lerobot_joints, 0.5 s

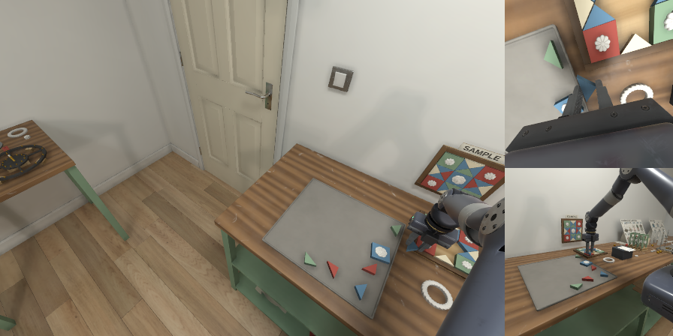R joints -2 61 62 0 57 0, 631 23 65, 0 1 -100, 4 -100 -1, 27. Torso joints 541. Base. Camera 4 207 771, 55 46 -70, 65 -76 0
{"j1.pos": -2.1, "j2.pos": 61.3, "j3.pos": 62.0, "j4.pos": 0.4, "j5.pos": 56.6, "j6.pos": -0.3, "grip.pos": 25, "t1.pos": 541.4, "forward.pos": 0.0, "left.pos": 0.0, "turn_left.pos": 0.0}

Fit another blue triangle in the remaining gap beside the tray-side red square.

{"j1.pos": 5.3, "j2.pos": 72.1, "j3.pos": 40.4, "j4.pos": 0.0, "j5.pos": 67.1, "j6.pos": -7.1, "grip.pos": 20, "t1.pos": 541.5, "forward.pos": 0.0, "left.pos": 0.0, "turn_left.pos": 0.0}
